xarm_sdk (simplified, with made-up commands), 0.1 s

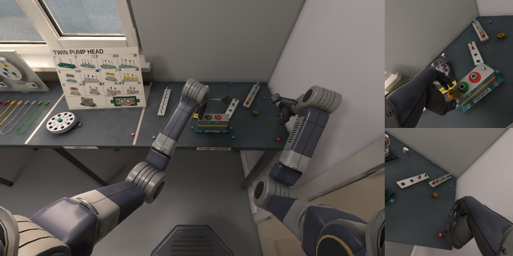R 550 -363 128, -1 1 -100, 97 -24 -1, 5, tips 17 32 107, 18 62 108, 6 43 74, -9 40 66, -21 39 59. L 603 -40 109, -1 0 -100, -99 15 1, 31, tips 14 -24 124, 24 -70 125, 6 -70 125, -10 -40 66, -22 -39 59. Base. Head 0 52. Camera 109 -1 636, 61 0 -79, 0 -100 0
right.set_servo_cartesian([549.6, -363.3, 128.1, -179.2, -0.2, 76.1])
right.set_gripper_position(48)
right.move_thumb(17.3, 32.1, 106.6)
right.move_index(18.3, 61.8, 107.8)
right.move_middle(6.2, 43.2, 74.1)
right.move_ring(-9.4, 40.1, 65.5)
right.move_little(-21.2, 38.9, 59.5)
left.set_servo_cartesian([602.7, -40.1, 108.8, 179.6, 0.2, -98.7])
left.set_gripper_position(278)
left.move_thumb(14.5, -23.6, 124.0)
left.move_index(23.8, -70.2, 125.5)
left.move_middle(6.5, -69.9, 125.0)
left.move_ring(-9.9, -40.3, 65.8)
left.move_little(-21.6, -38.8, 59.3)
base.move(0.0, 0.0, 0.0)
head.move(0.1, 51.9)

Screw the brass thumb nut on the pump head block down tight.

right.set_servo_cartesian([549.6, -363.3, 128.0, -179.2, -0.2, 76.1])
right.set_gripper_position(42)
right.move_thumb(17.4, 32.6, 105.7)
right.move_index(18.2, 61.8, 107.9)
right.move_middle(6.1, 43.2, 74.3)
right.move_little(-21.0, 38.9, 59.6)
left.set_servo_cartesian([602.7, -40.2, 108.8, 179.6, 0.3, -98.6])
left.set_gripper_position(208)
left.move_thumb(15.5, -30.6, 123.0)
left.move_index(22.8, -66.2, 124.5)
left.move_middle(6.5, -66.9, 124.0)
left.move_ring(-9.9, -40.3, 63.8)
left.move_little(-20.6, -39.8, 58.3)
base.move(0.1, 0.0, 0.0)
